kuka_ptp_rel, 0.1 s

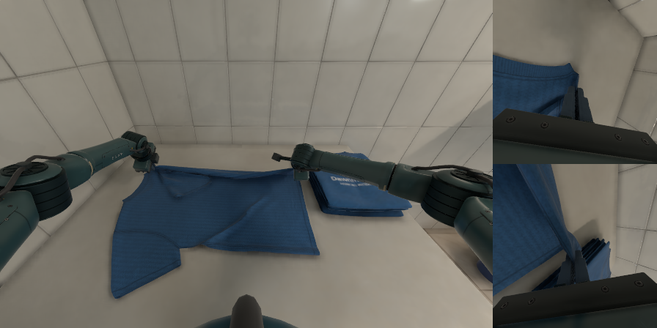R joints 79 29 -93 75 -141 66 -22, 675 -211 869, 65 -23 -73, 74 -4 67, 4. L joints 82 28 -101 32 -99 48 -76, 723 407 845, 49 20 -85, 87 -1 50, 3. Torso joints 358. Base. Head 0 36. Camera 117 0 1302, 81 0 -59, 0 -100 0

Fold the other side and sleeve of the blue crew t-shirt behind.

R: PTP_REL {A1 -0.51, A2 -0.37, A3 -0.20, A4 0.14, A5 -0.88, A6 0.58, A7 1.44}
R: GRIP(2.2)
L: PTP_REL {A1 -0.03, A2 -0.05, A3 0.03, A4 -0.12, A5 0.05, A6 -0.01, A7 -0.10}
L: GRIP(1.0)
